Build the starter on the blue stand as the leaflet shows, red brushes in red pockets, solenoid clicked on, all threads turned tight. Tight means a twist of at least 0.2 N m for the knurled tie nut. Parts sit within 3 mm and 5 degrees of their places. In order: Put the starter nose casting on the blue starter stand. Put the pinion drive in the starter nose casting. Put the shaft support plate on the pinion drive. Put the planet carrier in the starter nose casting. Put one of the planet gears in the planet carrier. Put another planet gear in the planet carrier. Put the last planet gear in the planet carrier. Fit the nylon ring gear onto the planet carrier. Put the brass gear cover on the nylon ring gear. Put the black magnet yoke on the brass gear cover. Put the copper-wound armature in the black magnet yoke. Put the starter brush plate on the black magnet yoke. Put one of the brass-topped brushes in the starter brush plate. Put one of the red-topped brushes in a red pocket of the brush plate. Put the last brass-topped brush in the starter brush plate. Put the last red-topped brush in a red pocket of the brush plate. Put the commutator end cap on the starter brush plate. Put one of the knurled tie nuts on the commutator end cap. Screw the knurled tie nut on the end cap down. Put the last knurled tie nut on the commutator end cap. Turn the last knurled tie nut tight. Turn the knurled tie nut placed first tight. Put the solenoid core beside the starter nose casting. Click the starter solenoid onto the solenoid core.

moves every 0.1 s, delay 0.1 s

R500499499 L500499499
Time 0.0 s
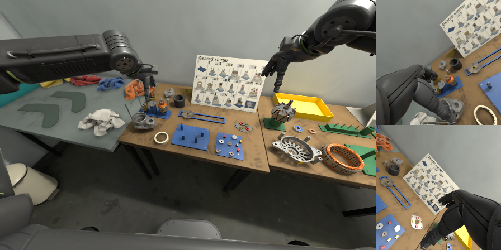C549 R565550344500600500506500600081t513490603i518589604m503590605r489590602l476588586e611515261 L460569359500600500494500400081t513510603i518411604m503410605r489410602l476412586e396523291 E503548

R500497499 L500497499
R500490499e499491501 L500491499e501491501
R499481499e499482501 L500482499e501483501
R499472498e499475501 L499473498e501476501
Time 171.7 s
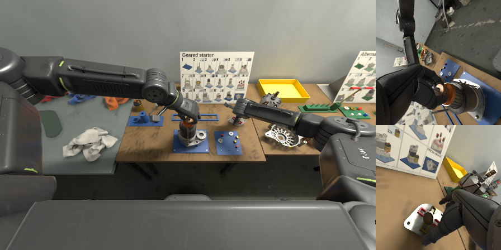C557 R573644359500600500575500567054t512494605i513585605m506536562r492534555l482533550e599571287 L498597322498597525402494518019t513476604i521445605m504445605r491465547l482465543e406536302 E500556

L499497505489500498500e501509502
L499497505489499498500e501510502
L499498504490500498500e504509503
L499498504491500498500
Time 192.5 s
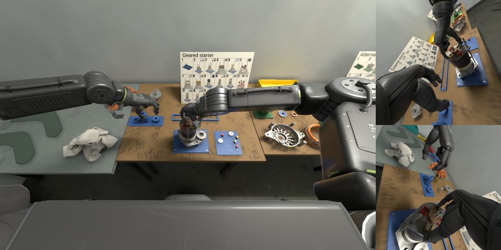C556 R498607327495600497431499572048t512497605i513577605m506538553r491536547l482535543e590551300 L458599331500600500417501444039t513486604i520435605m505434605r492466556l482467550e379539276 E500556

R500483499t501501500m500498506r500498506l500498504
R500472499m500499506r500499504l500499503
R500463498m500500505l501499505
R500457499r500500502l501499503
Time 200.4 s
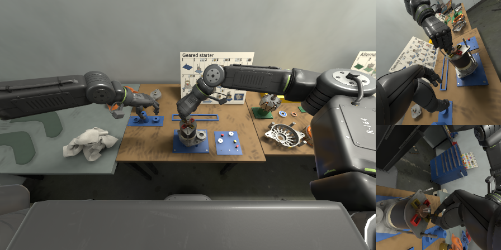C556 R494602330476594524428500430000t512532604i513548605m505538553r491535547l482535543e584549304 L458599331500600500417501444039t513486604i520435605m505434605r492466556l482467550e379539276 E500556

hold
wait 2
R501499498498500502500
R502499498496501503500
R503500499496501503500
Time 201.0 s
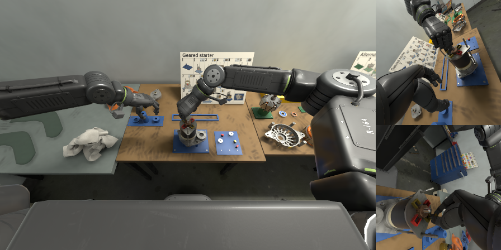C556 R494602330476594524428499431000t512532604i513548605m505538553r491535547l482535543e584549304 L458599331501600500417501444039t513486604i520435605m505434605r492466556l482467550e379539276 E500556

R502500499
hold
hold
hold
R501499499500500501500
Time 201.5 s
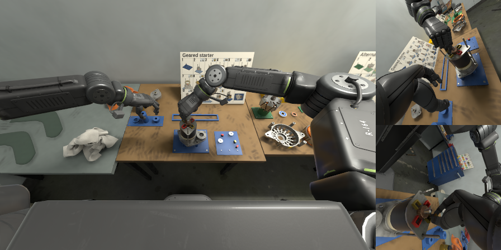C556 R494602330474594521428495431000t512532604i513548605m505538553r491535547l482535543e585551303 L458599331501600500417501444039t513486604i520435605m505434605r492466556l482467550e379539276 E500556

R501500499500501502500
R501501499499501502500
R501504499
R501505499
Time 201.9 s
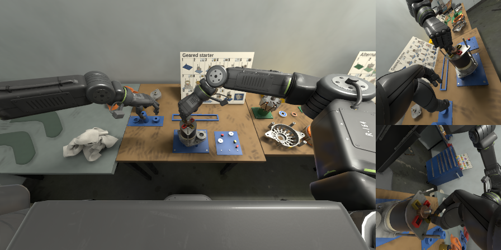C556 R494602330472594520427493432000t512532604i513548605m505538553r491535547l482535543e585551303 L458599331500600500417501444039t513486604i520435605m505434605r492466556l482467550e379539276 E500556

R501506499
R500506499
R500507499
R501507499
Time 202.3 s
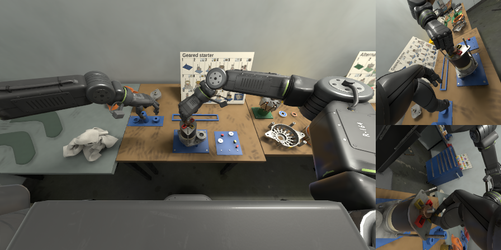C556 R494604330472594520427493432000t512532604i513548605m505538553r491535547l482535543e585553303 L458599331500600500417501444039t513486604i520435605m505434605r492466556l482467550e379539276 E500556

R501505498
hold
hold
hold
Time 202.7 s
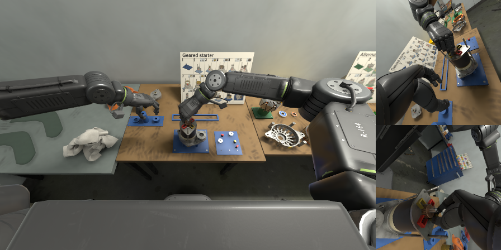C556 R494606330472594520427493432000t512532604i513548605m505538553r491535547l482535543e585554303 L458599331500600500417501444039t513486604i520435605m505434605r492466556l482467550e379539276 E500556

Rt502508498i502491497
R501500499t500502499i500498499
Rt500499500i500501500
Rt500499500i499502500
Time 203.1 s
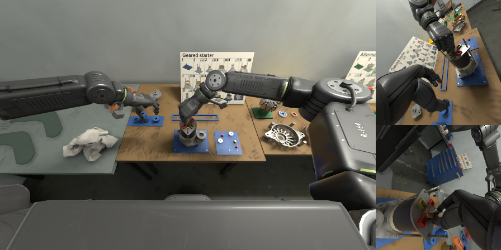C556 R494606330472594520427493432000t511531604i513549605m505538553r491535547l482535543e585554303 L458599331501600500417501444039t513486604i520435605m505434605r492466556l482467550e379539276 E500556

Rt501498500i500502500
Rt501497500i500502500
R500499499t501494500i500504500m500500502r500500501l500500501
R500496499t501493500m500499506r501497503l501498502
